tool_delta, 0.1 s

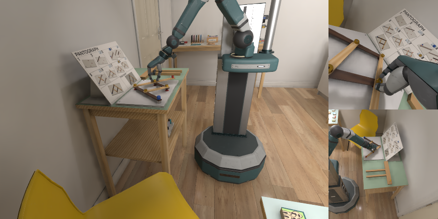R -80 321 1042, -6 100 -1, -99 -6 -16, 9, tips 15 30 124, 17 64 126, 6 44 70. Base. Camera 1174, -3 46 89, 100 7 0

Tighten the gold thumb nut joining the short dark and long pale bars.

R500500501500500500496t487504500i512495500m500500500 B500500500
